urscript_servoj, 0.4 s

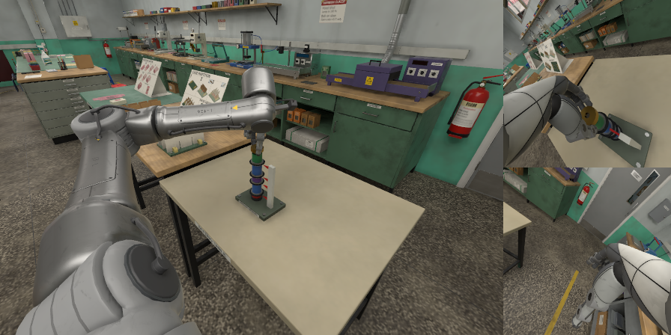R joints 71 77 -28 103 -101 96 -142, 579 -311 1107, 0 0 -100, 100 0 0, 104, tips 9 -10 133, 25 112 135, 7 113 135, -11 113 131. L joints 36 91 -25 120 61 -98 92, 556 542 984, 0 -1 -100, -56 -83 1, 38, tips 14 -24 134, 26 -78 136, 7 -79 136, -11 -43 71. Torso joints 589. Base. Head 49 32. Camera 115 68 1310, 56 64 -53, 75 -66 0
servoj([1.2310, 1.3471, -0.4942, 1.7904, -1.7611, 1.6763, -2.4784]) # right
rq_move(0) # right
set_thumb([0.009, -0.010, 0.133]) # right
set_index([0.025, 0.112, 0.135]) # right
set_middle([0.007, 0.113, 0.135]) # right
set_ring([-0.011, 0.113, 0.131]) # right
servoj([0.6309, 1.5940, -0.4404, 2.1012, 1.0685, -1.7103, 1.6008]) # left
rq_move(161) # left
set_thumb([0.014, -0.024, 0.134]) # left
set_index([0.026, -0.078, 0.136]) # left
set_middle([0.007, -0.079, 0.136]) # left
set_ring([-0.011, -0.043, 0.071]) # left
set_torso([0.589])
set_base([0.000, 0.000, 0.0000])
set_head([0.8515, 0.5531])

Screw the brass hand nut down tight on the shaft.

servoj([1.2308, 1.3480, -0.4932, 1.7920, -1.7601, 1.6765, -2.4774]) # right
servoj([0.5169, 1.6820, -0.3766, 2.1146, 1.1074, -1.4882, 1.4026]) # left
rq_move(206) # left
set_thumb([0.015, -0.036, 0.132]) # left
set_index([0.025, -0.072, 0.135]) # left
set_middle([0.007, -0.071, 0.134]) # left
set_ring([-0.011, -0.043, 0.067]) # left
set_base([0.000, 0.000, -0.0007])
set_head([0.8488, 0.5538])
